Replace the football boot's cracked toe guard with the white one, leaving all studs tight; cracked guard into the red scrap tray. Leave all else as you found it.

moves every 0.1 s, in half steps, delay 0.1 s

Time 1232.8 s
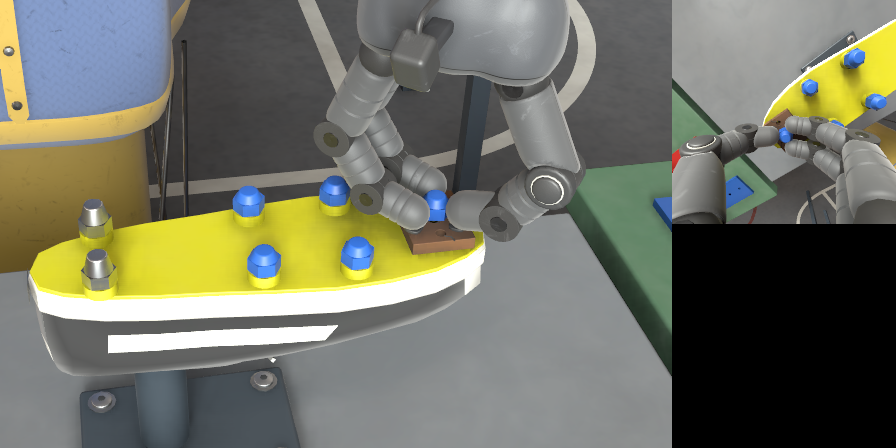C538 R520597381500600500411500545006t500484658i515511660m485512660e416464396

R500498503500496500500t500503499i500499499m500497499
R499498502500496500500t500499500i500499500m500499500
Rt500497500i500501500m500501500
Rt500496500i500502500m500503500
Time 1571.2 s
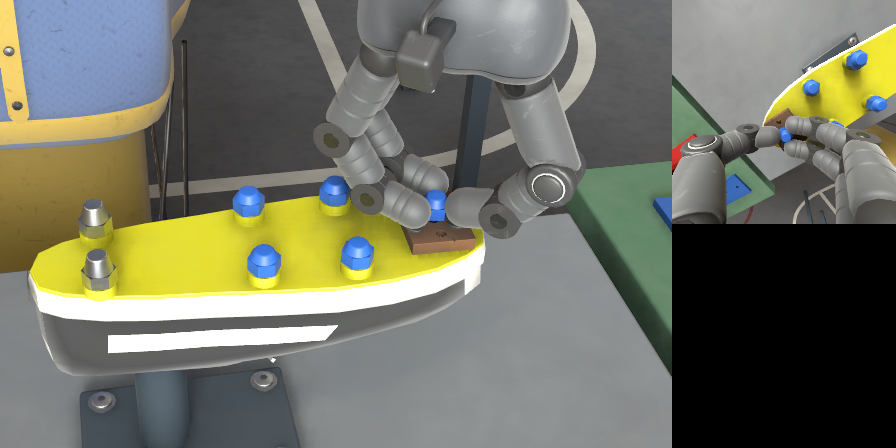C538 R521597381500600500410500543004t500485658i515511660m485511660e416464396

Rt500497501i500501501m500502501
Rt500496500i500503500m500504500
Rt500495500i500504500m500505500
Rt500494500i500510500m500508500
Rt500497500m500506500
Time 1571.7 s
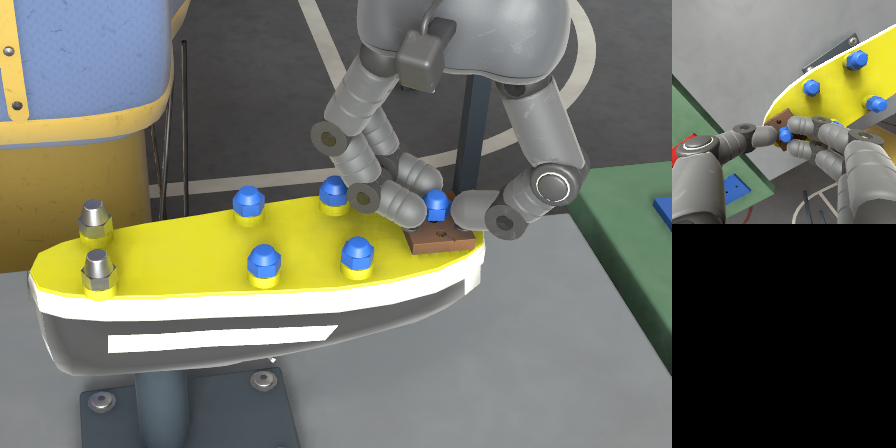C538 R521597381500600500410500543013t500480659i515514661m485516660e416464396

Ri500505500
Ri500501499
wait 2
R500498500500502500500
R500498500500504500500t500505500i500496500m500496500
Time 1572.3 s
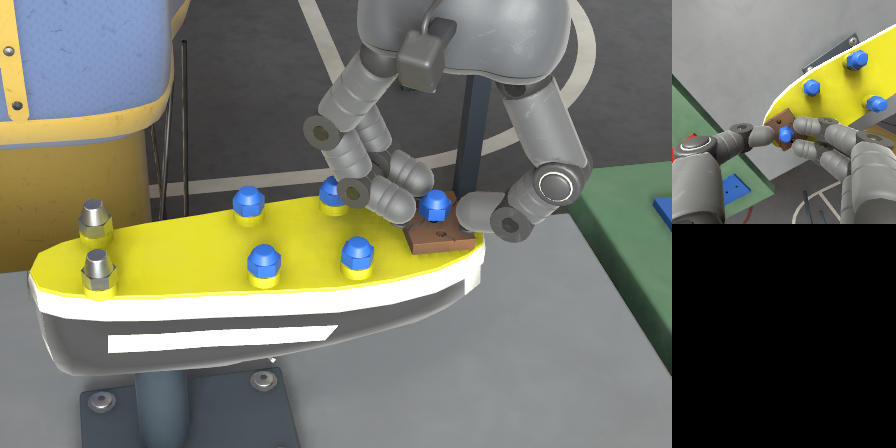C538 R521597381500600500410500543021t500477659i515520660m485521660e416464396

R500498500500504500500t500506500i500495500m500495500
R500498503i500495500m500495500
Rt500504500i500495500m500495500
Rt500503500i500495500m500495500
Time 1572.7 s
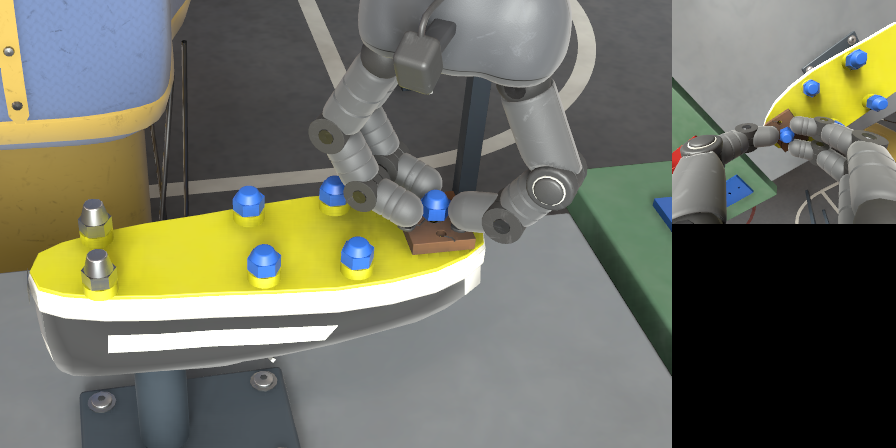C538 R521597381500600500411500545010t500483659i515515660m485516660e416464396

Rt500503500i500495500m500495500
Rt500499500i500495500m500495500
Ri500501500m500494500
Rt500501499i500499499m500499499
R500498500499498502500t500504498i500498499m500499498
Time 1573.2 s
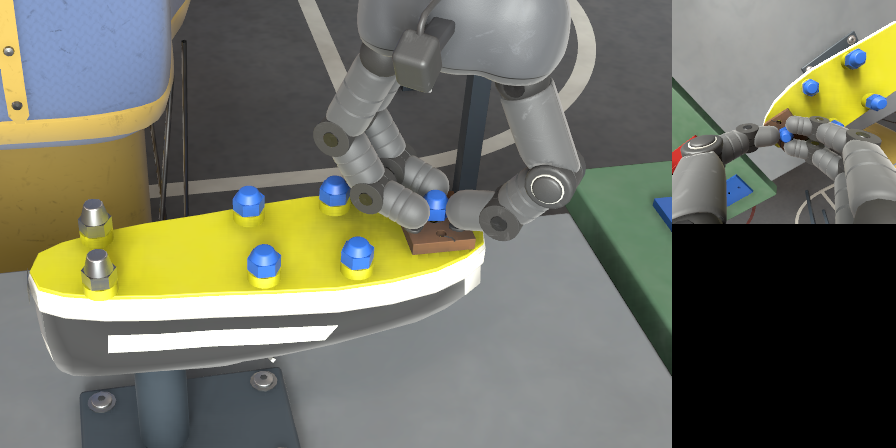C538 R520597381500600500411500545006t500483659i515512660m485511661e416464396

R500500500499496502500t500506497i500496498m500498497
R500498503500496500500t500504498i500498499m500498498
Rt500500499i500500499m500499500
R499498502t500498501i500502501m500500501
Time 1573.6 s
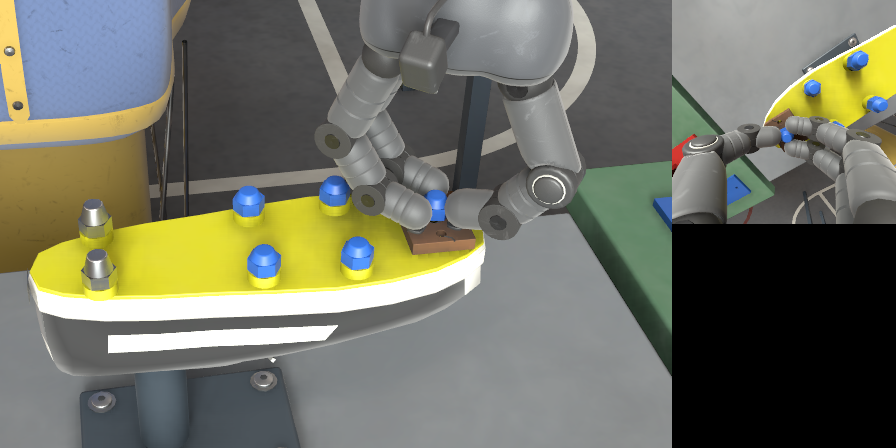C538 R521597381500600500410500543004t500485658i515511660m485512660e417464396

Rt500496501i500503501m500502501
Rt500495500i500504500m500504500
Rt500495500i500505500m500505500
Rt500496500i500507500m500509500
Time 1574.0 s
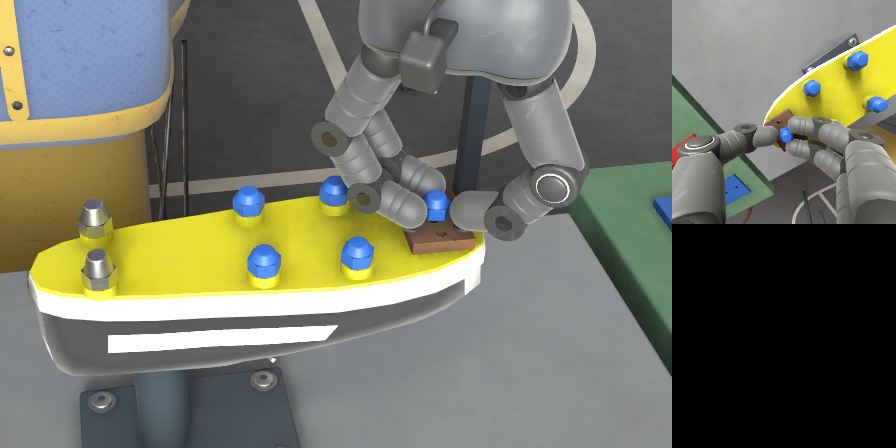C538 R521597381500600500410500543011t500481659i515514660m485514661e417464396

Rt500498500m500507499
Rm500504500
Rm500501500
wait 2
R500498503500502500500
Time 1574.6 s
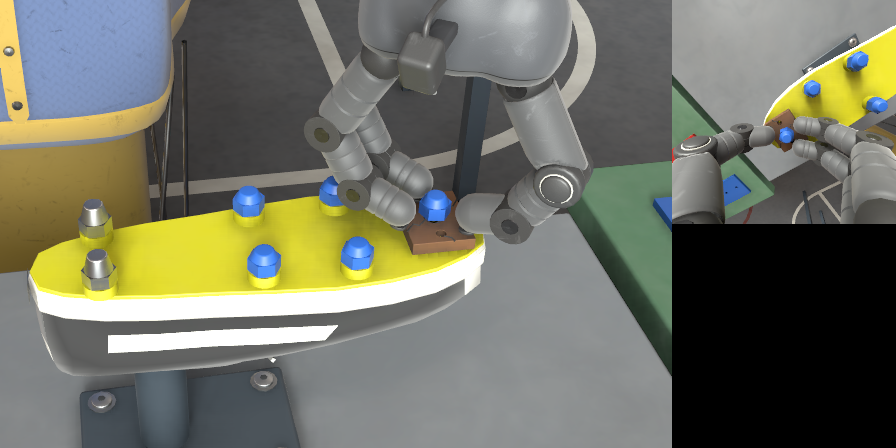C538 R521597380500600500410500543021t500478659i515520661m485521661e417464396

R500498503500504500500t500505500i500495500m500495500
R500498503500504500500t500506500
Ri500494500m500494500
Rt500504500i500494500m500494500
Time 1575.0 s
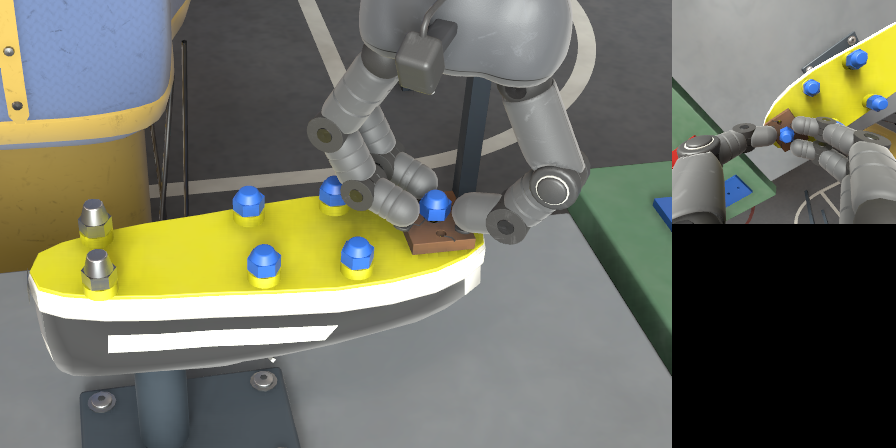C538 R521597381500600500410500545014t500482659i515517661m485518661e417464396

Rt500503500i500494500m500494500
Rt500503500i500494500m500494500
Rt500498499i500499499m500494499
Rt500500499i500498499m500498499
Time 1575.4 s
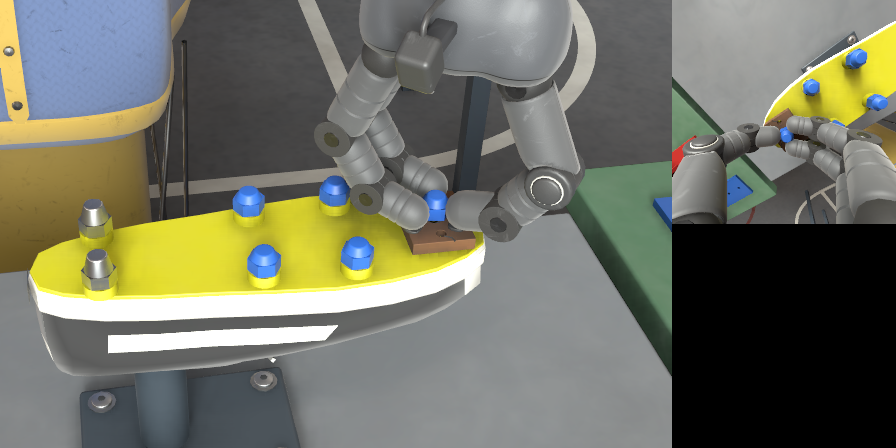C538 R521597381500600500411500545005t500485659i515512661m485512661e417464396

Rt500503498i500497498m500498498
R500498503498498499500t500505498i500496498m500498498
R500498503498496499500t500504498i500497498
R499496502500496500500t500502499i500498499m500498499
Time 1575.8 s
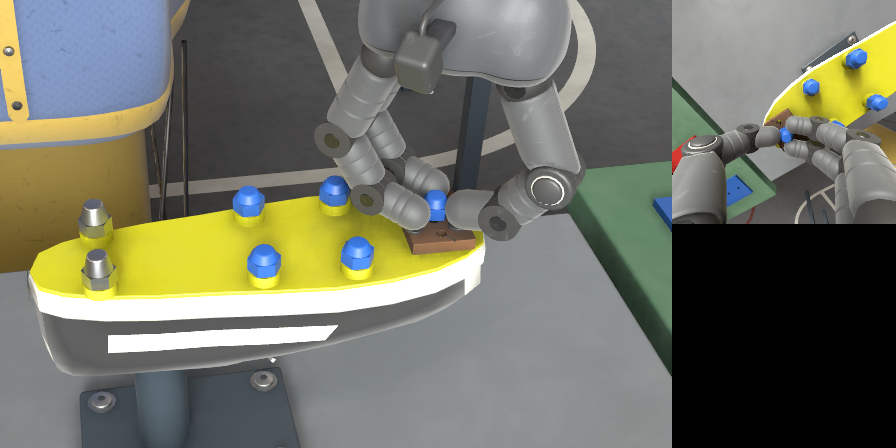C538 R521597381500600500410500544004t500485658i515511660m485511660e416464396

Rt500501500i500499500m500499500
Rt500499500i500501500m500501500
Rt500497500i500503500m500502500
Rt500496500i500504500m500504500
Rt500495500i500505500m500505500
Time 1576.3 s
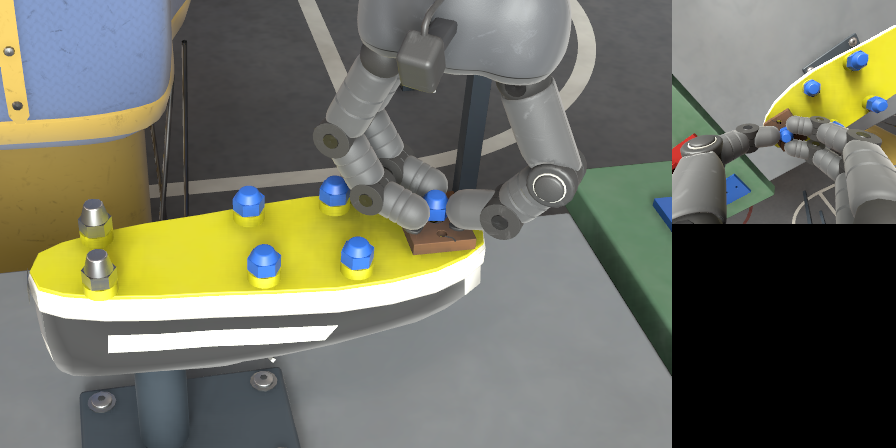C538 R521597381500600500410500543007t500483659i515512661m485512661e416464396

Rt500496500i500508500m500509500
hold
Ri500504500m500504500
hold
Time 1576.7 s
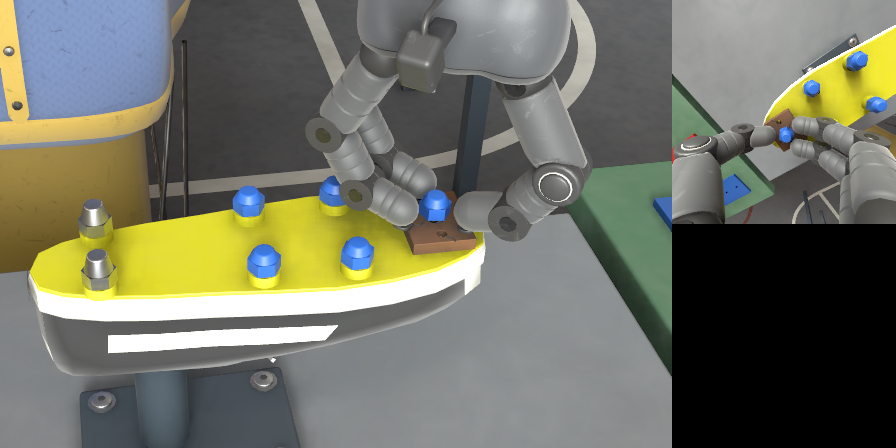C538 R520597381500600500410500543020t500478659i515520661m485521661e416464396

Rm500499499
Ri500500499
R500500503500502500500
R500500503500506500500t500505500i500495500m500496500
Ri500495500m500495500
Ri500495500m500495500
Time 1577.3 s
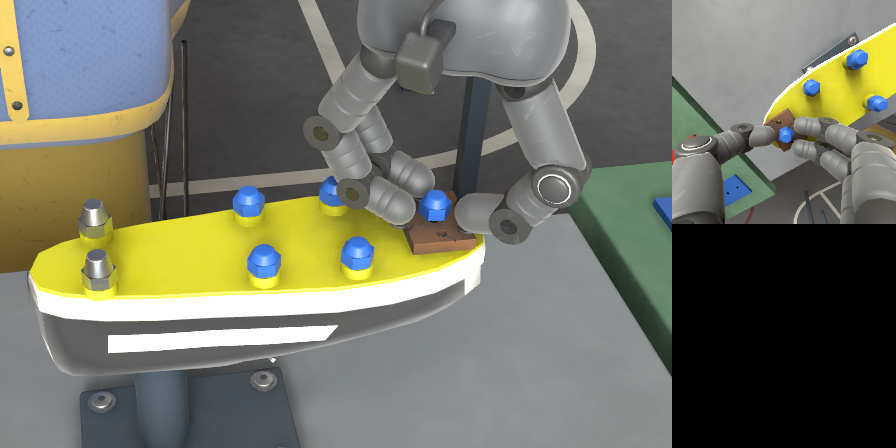C538 R521597381500600500410500544019t500479659i515520660m485520660e416464396

Rt500503500i500495500m500495500
Rt500503500i500495500m500495500
Rt500503500i500495500m500495500
Rt500499500i500495500m500495500
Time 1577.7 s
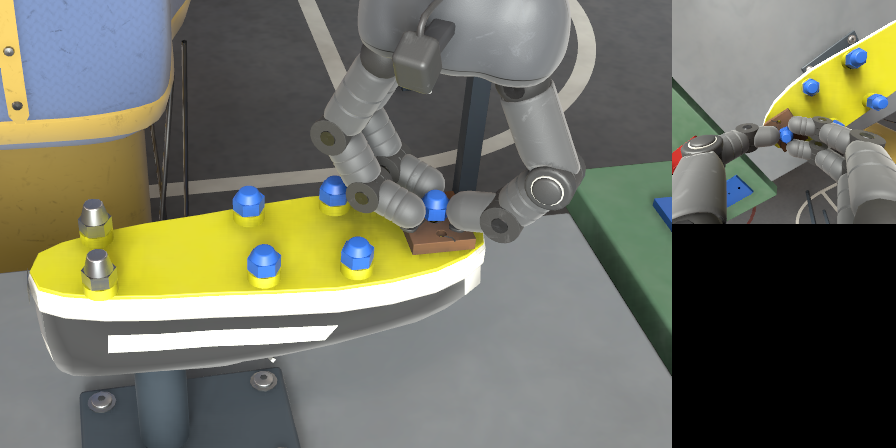C538 R521597381500600500411500545008t500484659i515513660m485514660e416464396

Ri500500499m500495500
Rt500501499i500499499m500499499
R502498501500498500500t500504498i500498499m500499499
R502498501500496500500t500506498i500497499m500498498
R502498501500496500500t500503499i500498499m500498499
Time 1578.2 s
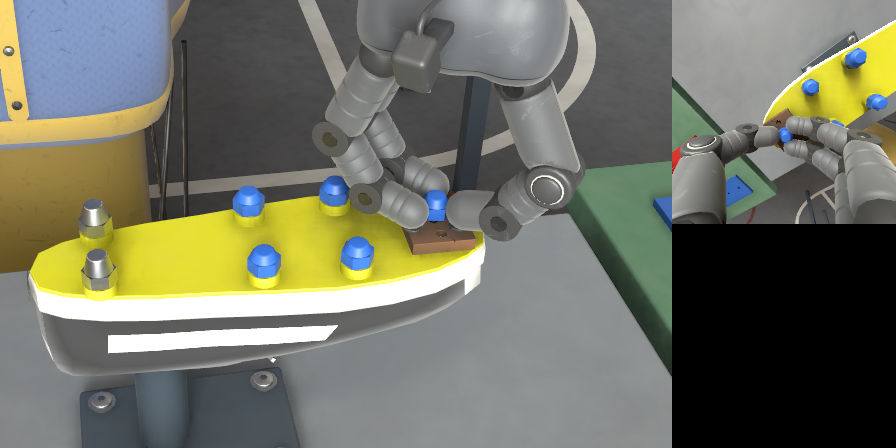C538 R521597381500600500410500544005t500484658i515511660m485511660e416464396

Rt500499500i500499500m500499500
Rt500497500i500501500m500501500
Rt500496500i500503500m500502500
Rt500496500i500504500m500503500
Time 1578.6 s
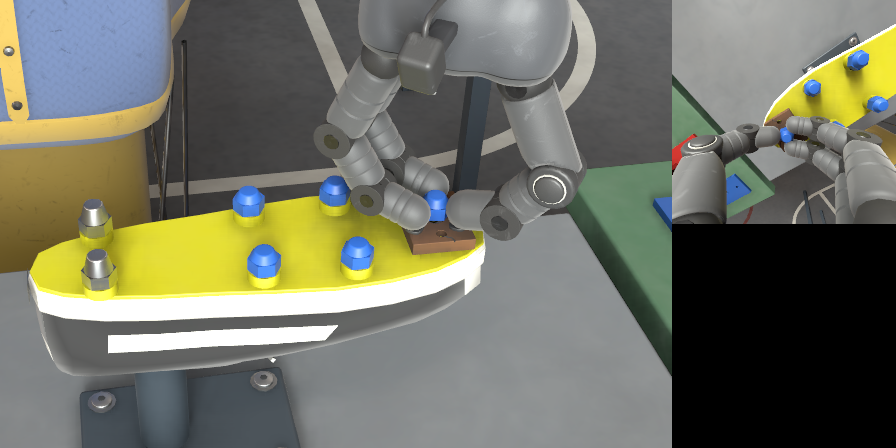C538 R521597381500600500410500543006t500484659i515512661m485512661e416464396

Rt500495500i500505500m500504500
Ri500508500m500509500
Ri500506500m500510499
Ri500503500m500506500
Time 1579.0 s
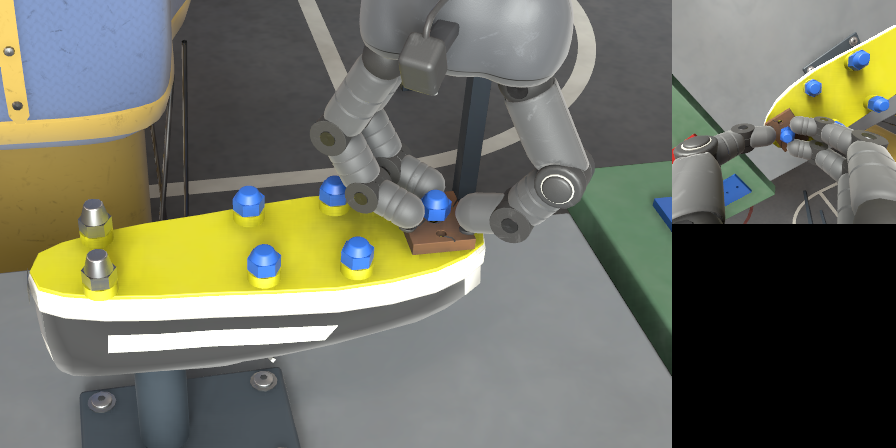C538 R521597381500600500410500543018t500478659i515519660m485518660e416464396

Rm500501500
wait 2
R498498503m500499500
R498498503499504502500t500505500i500495500m500496500
Rm500495500
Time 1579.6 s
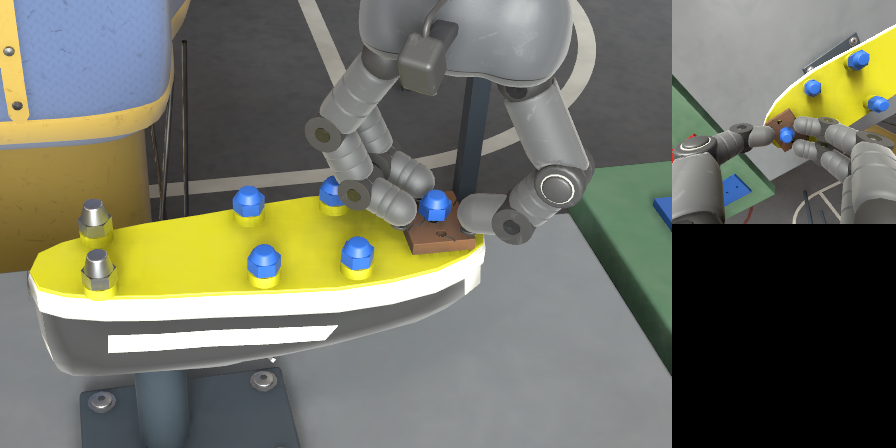C538 R521597381500600500410500543021t500477659i515521660m485521660e416464396

R500498503500502500500t500505500i500495500m500495500
R499498502t500503500i500494500m500495500
Rt500503500i500494500m500495500
Rt500503500i500494500m500495500
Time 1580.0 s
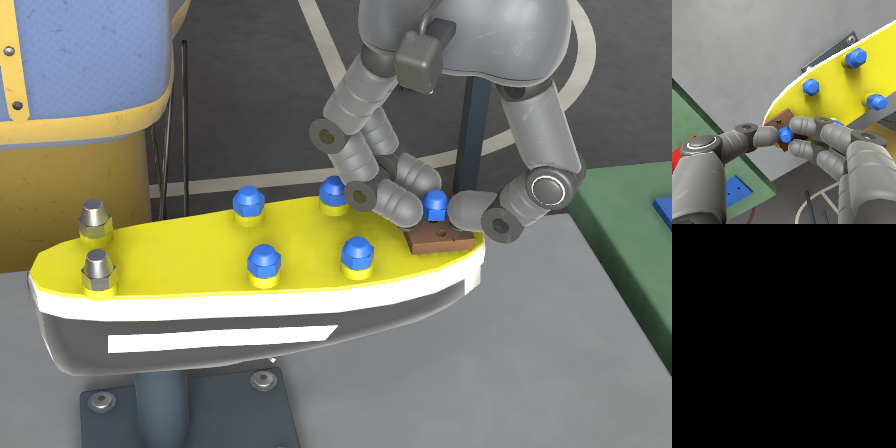C538 R520597381500600500411500545010t500483659i515515660m485516660e416464396

Rt500498500i500494500m500495500
Ri500499500m500494500
Rt500501499i500499499m500499499
R502498501500498500500t500504498i500498498m500499498
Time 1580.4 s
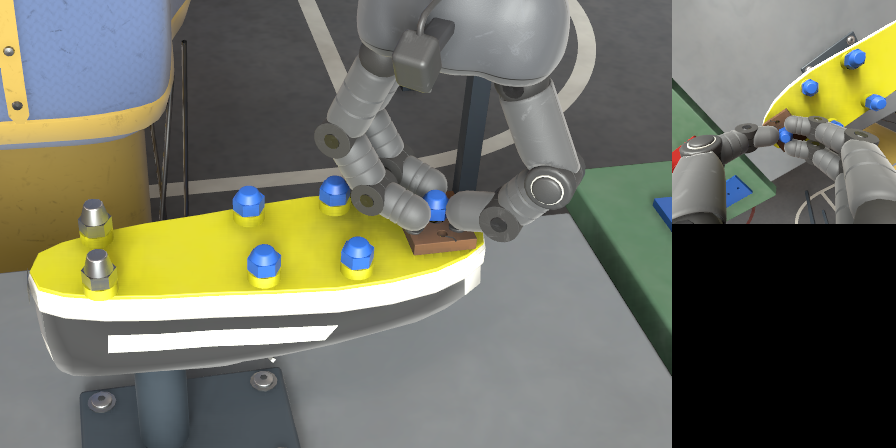C538 R520597381500600500411500545006t500482659i515510661m485510661e416464396

R502498501500496500500t500506498i500496498m500498498
Rt500504498i500497498e503496505
R500498503498498499500t500500499i500499500m500499500
Rt500497500i500501500m500501500
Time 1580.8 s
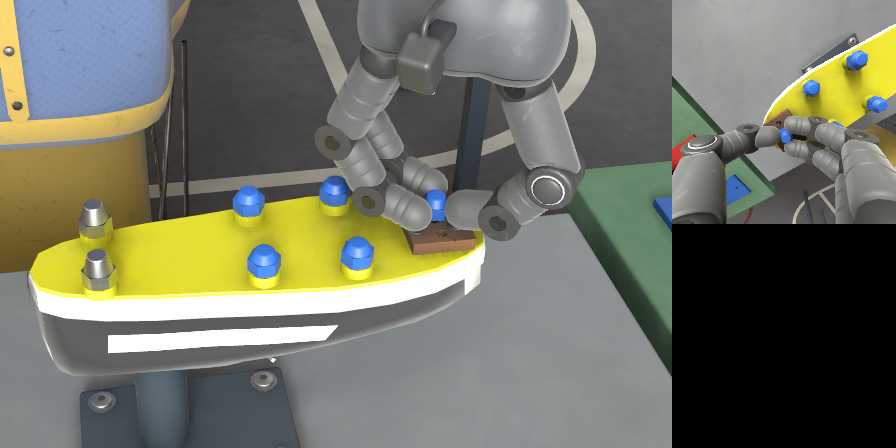C538 R520597381500600500410500543004t500484658i515510660m485511660e417464396

Rt500496500i500503500m500502500
Rt500495500i500504500m500504500
Rt500495500i500505500m500505500
Ri500511500m500510500
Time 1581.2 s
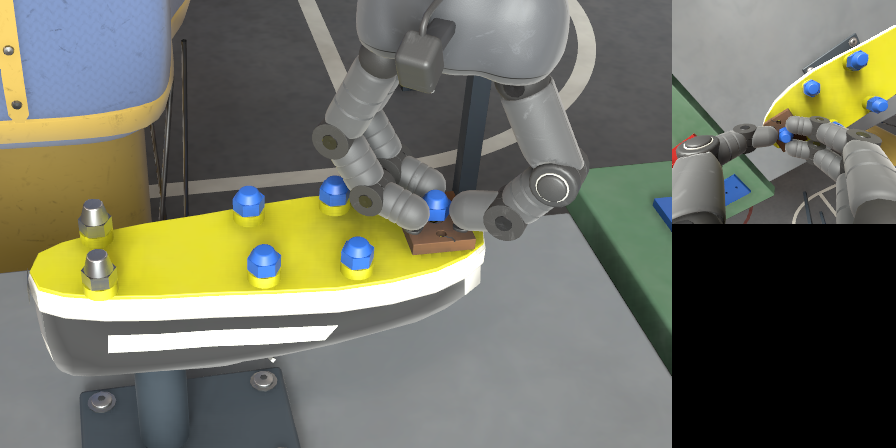C538 R521597381500600500410501543012t500479658i515513660m485514660e417463397

Rt500499501i500510500m500508500
Ri500506500m500504500
Rt500501500i500501500
R499498502i500499500m500499500
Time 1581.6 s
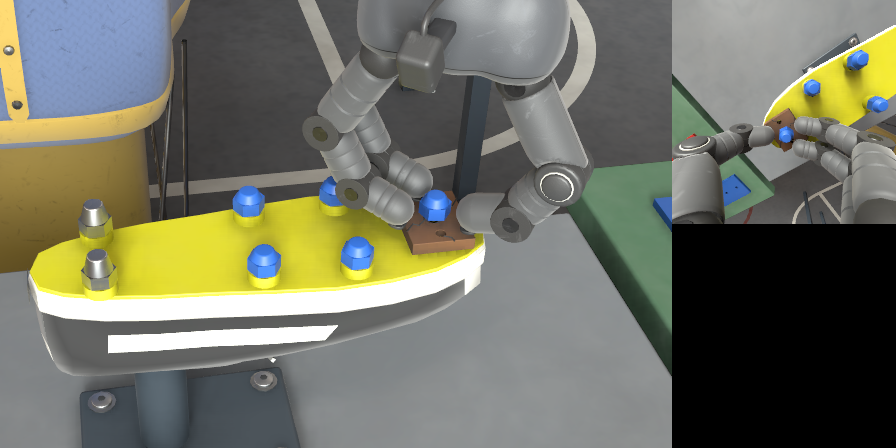C538 R520597381500600499410501543021t500478658i515521660m485521660e417463397

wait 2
R499496502500502500500
R500496500500506500500t500504500i500496500m500496500
Ri500495500m500495500
Rt500504500i500495500m500495500
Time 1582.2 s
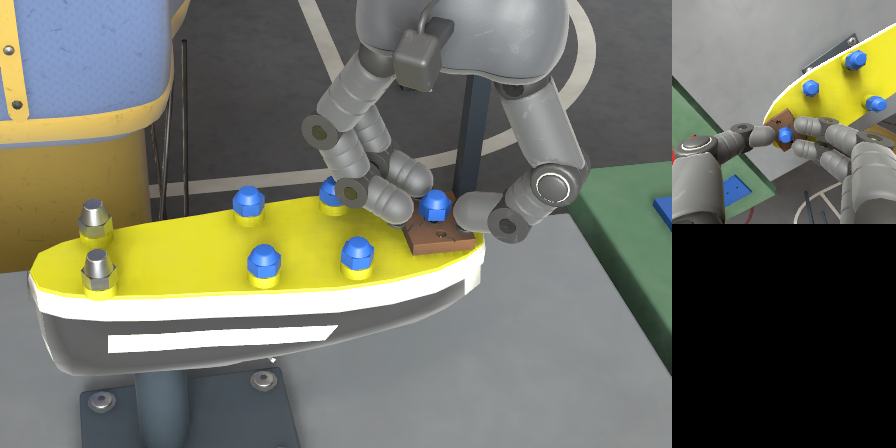C538 R520597380500600500411501545017t500480658i515519660m485519660e416463396

Rt500503500i500495500m500495500
Rt500503500i500495500m500495500
Rt500503500i500495500m500495500
Rt500501500i500495500m500494500
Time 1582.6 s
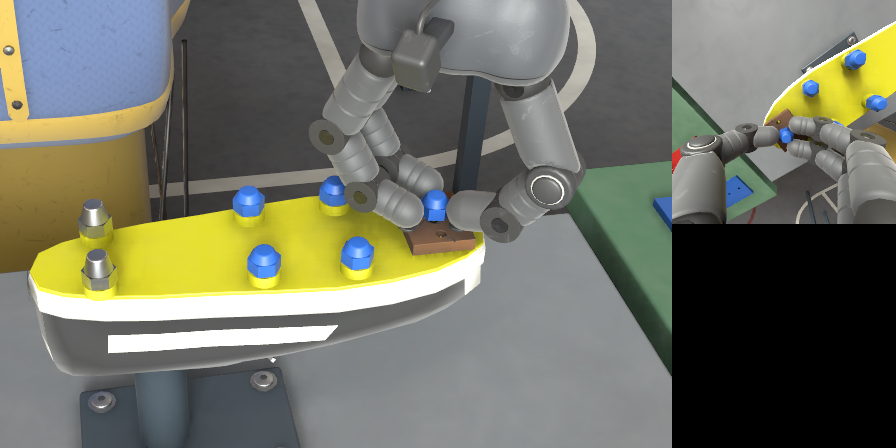C538 R520597380500600500411500545008t500484659i515513660m485514661e416463396

Rt500499500i500495500m500494500
Rt500500499i500499500m500498499
R500498503500498500500t500503499i500499499m500498498
R502498501500496500500t500505498i500498498m500497497
R502498501500496500500t500504498m500497498
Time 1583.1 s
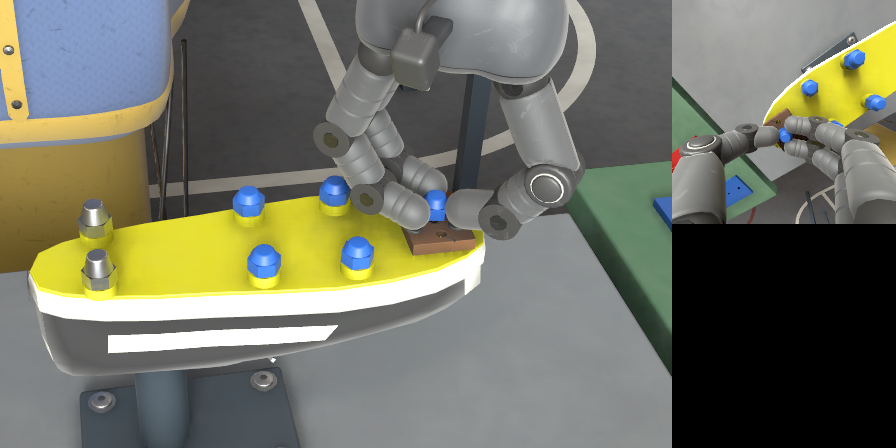C538 R520597381500600500410500544005t500484659i515510660m485512661e416463397

Rt500500499i500499500m500499500
R499498502t500497501i500501501m500501501
Rt500496500i500503500m500502500
Rt500495500i500504500m500504500
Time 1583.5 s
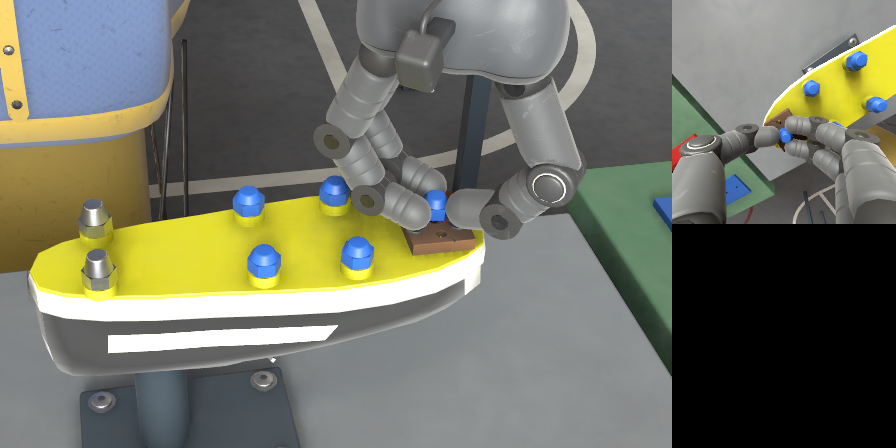C538 R520597381500600500410501543007t500482659i515511661m485513661e416463397

Rt500495500i500505500m500505500
Rt500496500i500509500m500510499
Rt500499500m500509499
Ri500505500m500505499
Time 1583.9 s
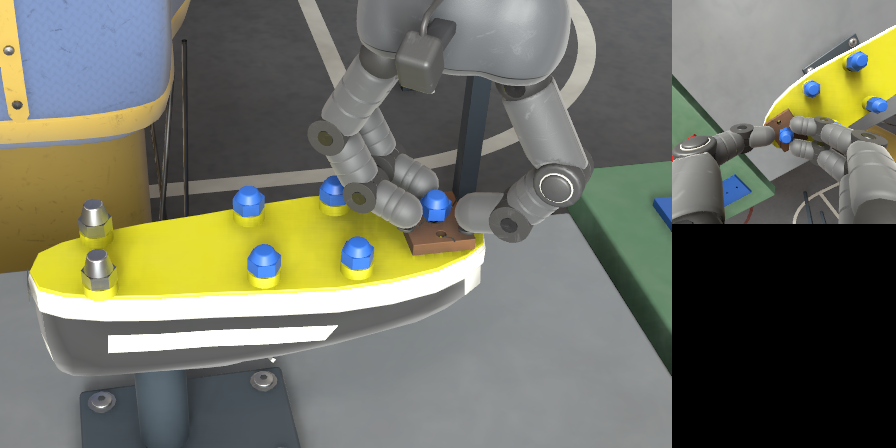C538 R520597380500600500410500543020t500478658i515519660m485521660e416463397

Rm500500499
Rm500498500
hold
R500498503500502500500
R500498503500504500500t500504500i500495499m500496500
R500498503t500505500m500495500
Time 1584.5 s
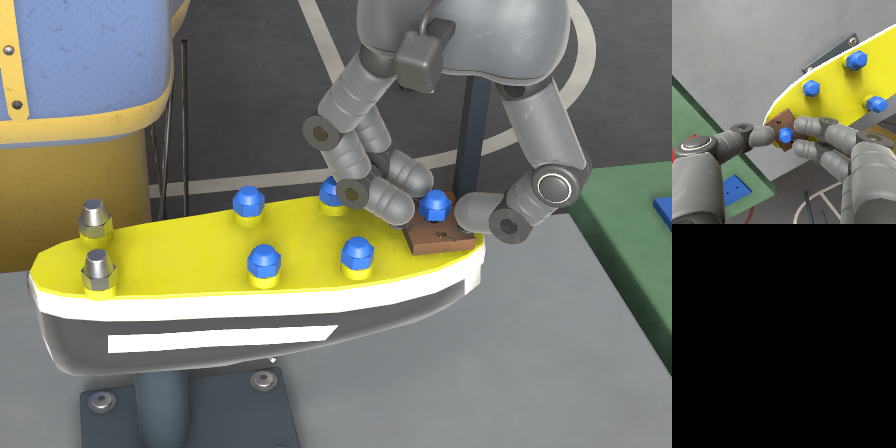C538 R521597381500600500410500544020t500478658i515521661m485521660e416463396

R500498503500502500500i500495500m500495500
Rt500503500i500495500m500495500
Rt500503500i500495500m500495500
Rt500503500i500495500m500495500
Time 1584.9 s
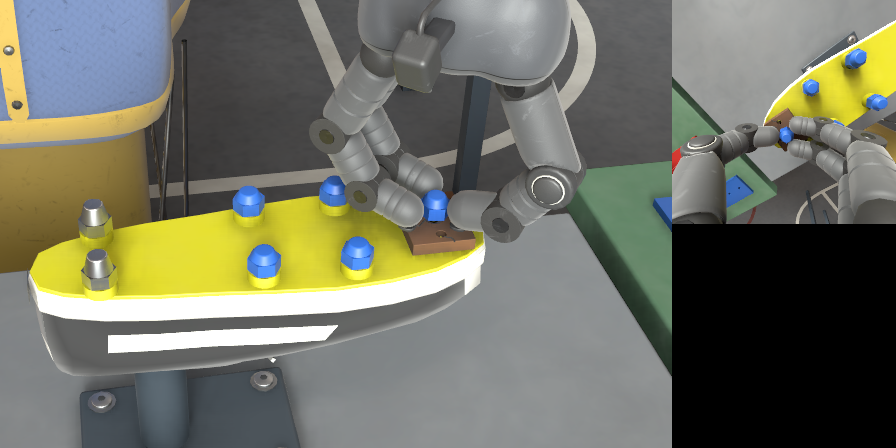C538 R521597381500600500411500545009t500483659i515514660m485515660e416463396

Rt500499500i500495500m500495500
Ri500500499m500495500
R500498503500498500500t500500499i500499500m500498500
Rt500503499i500499499m500499499
R500498503500496500500t500505498i500497499m500498498
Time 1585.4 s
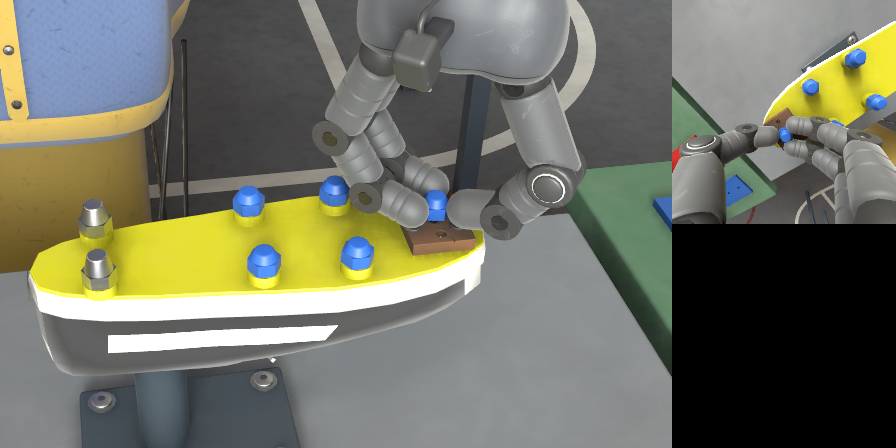C538 R521597381500600500410500544006t500483658i515512660m485511661e416463396

Rt500503499
Rt500500499i500499500m500499500
Rt500498500i500501500m500501501
Rt500496500i500503500m500502501
Rt500496500i500504500m500504500
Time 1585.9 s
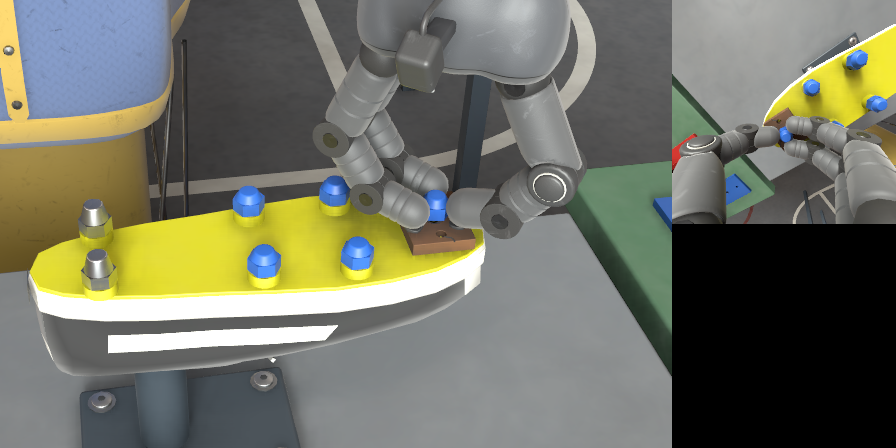C538 R521597381500600500410500543006t500483658i515512660m485511661e416463396

Rt500495500i500505500m500505500
Rt500496500i500508500m500509499
Rt500498500i500506500m500507499
Rm500504499
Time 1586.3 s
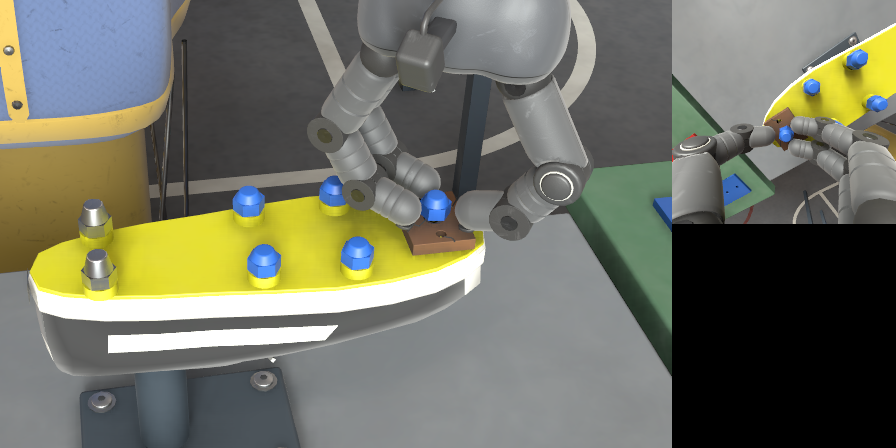C538 R521597381500600500410500543018t500478658i515518660m485518660e416463396

Rm500501500
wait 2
R500498500
R500498500500504500500t500505500i500495500m500496500
Rm500495500
Rt500505500i500495500m500495500
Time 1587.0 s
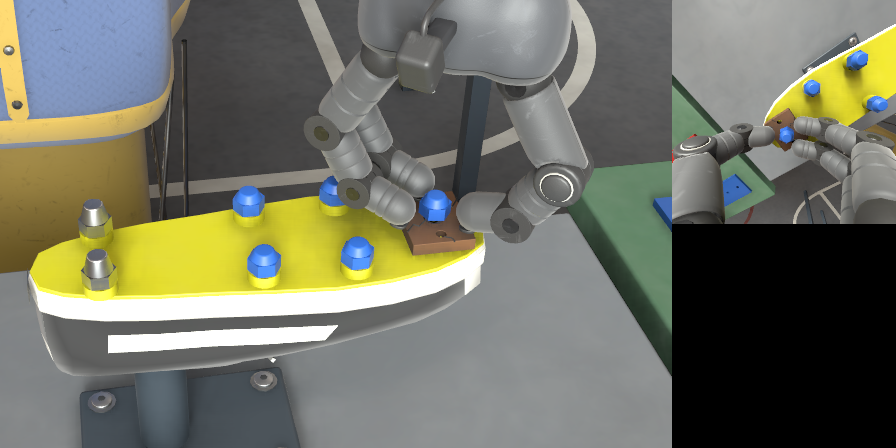C538 R521597381500600500410500545017t500480658i515519660m485519660e416463396

R499498502t500503501i500494500m500495500
Rt500503501i500495500m500495500
Rt500503500i500494500m500495500
Rt500499500i500494500m500494500
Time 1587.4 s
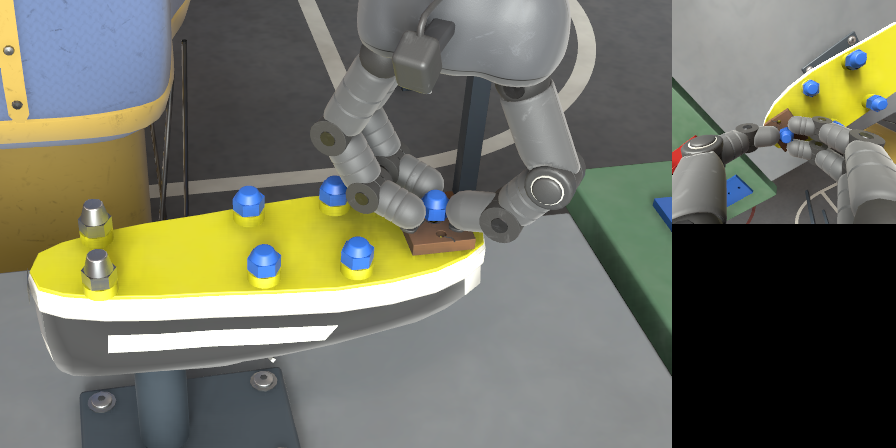C538 R521597380500600500411500545007t500484659i515512661m485514661e416463396

Rm500494499
Rt500501499i500499499m500499499
R502500501499498502500t500504498i500499498m500499498
R502500501499496502500t500506497i500498497m500497497
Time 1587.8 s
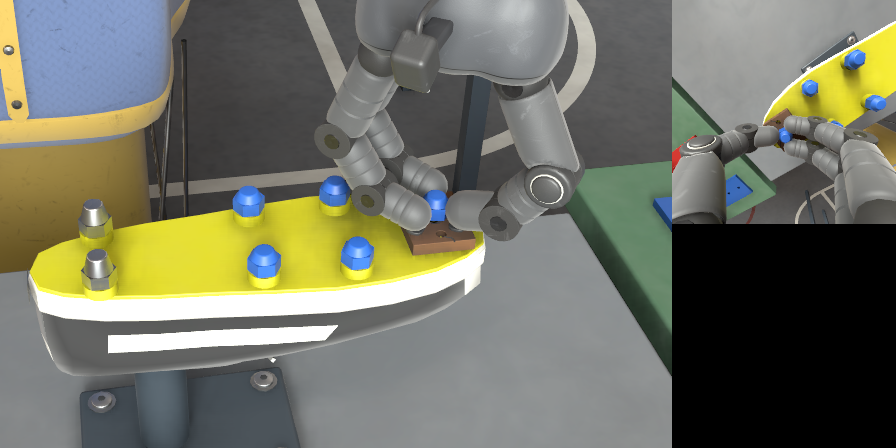C538 R520597381500600500410500545005t500483659i515509661m485511661e416463396

R502498501500496500500t500504498i500497498m500497498
Rt500501500i500499500m500499500
Rt500497501i500501501m500501501
Rt500496501i500502501m500502501
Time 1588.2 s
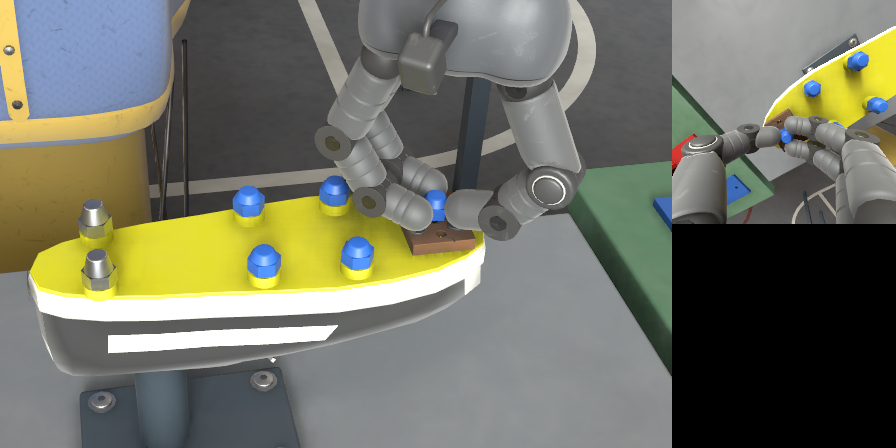C538 R521597380500600500409500543004t500485658i515510660m485512660e417463397

Rt500495500i500503500m500503500
Rt500495500i500505500m500505500
Rt500495499i500511499m500509499
Rt500498500m500508499
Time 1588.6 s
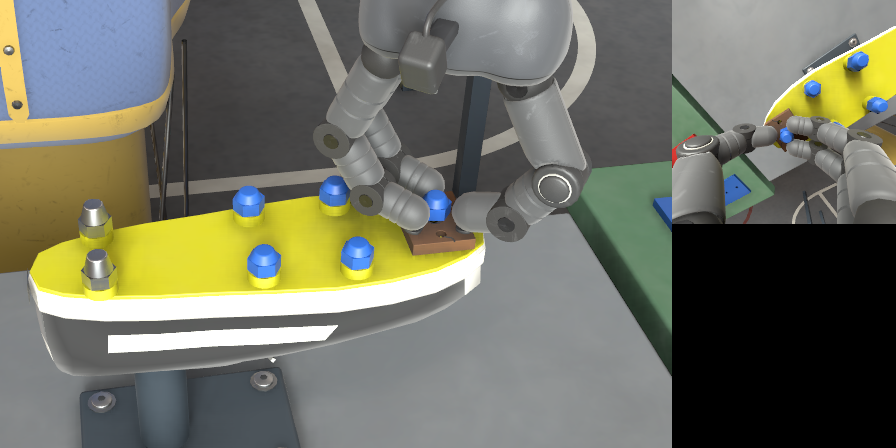C538 R521597380500600500410500543012t500480659i515513661m485515661e417463397

Ri500505500m500504500
Ri500501500
Rm500499500
hold
R499498504500502500500
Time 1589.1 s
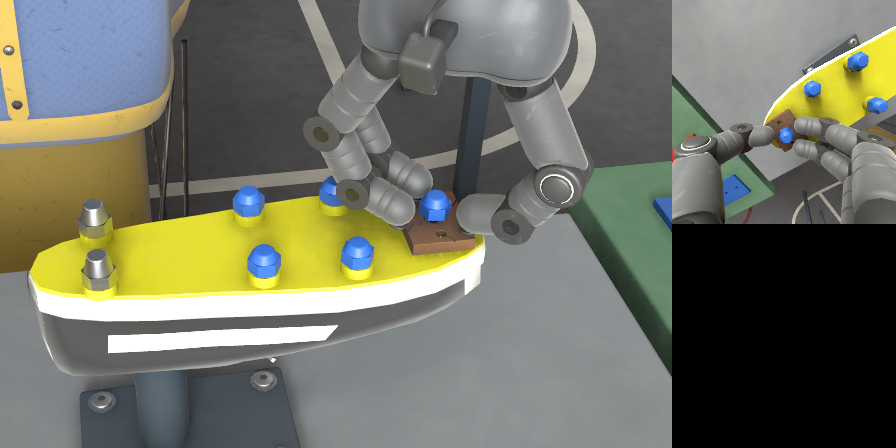C538 R521597380500600500410500543022t500478659i515521660m485522660e417463397

R499498504500504500500t500504500i500496500m500495500
R499498504500504500500t500505500i500495500
Ri500495500m500495500
R499498502t500504500i500495500m500495500
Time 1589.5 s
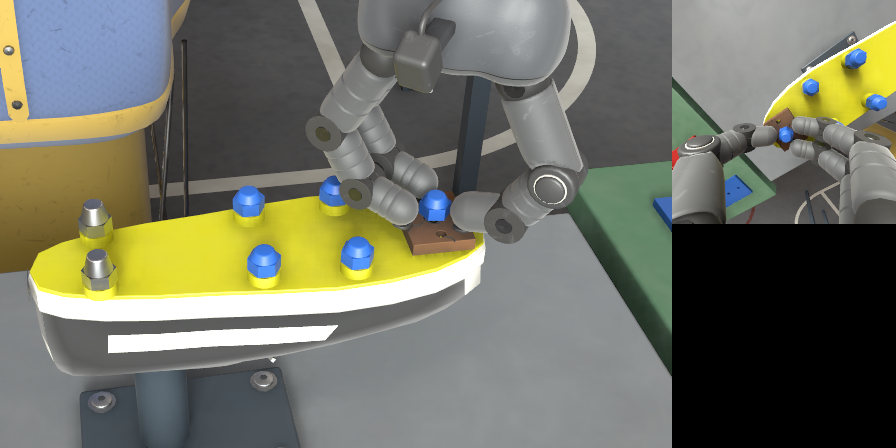C538 R520597381500600500411500545014t500481659i515518660m485517660e417463396

Rt500503500i500495500m500495500
Rt500503500i500495500m500495500
Rt500498500i500495500m500495500
Ri500495500m500494500
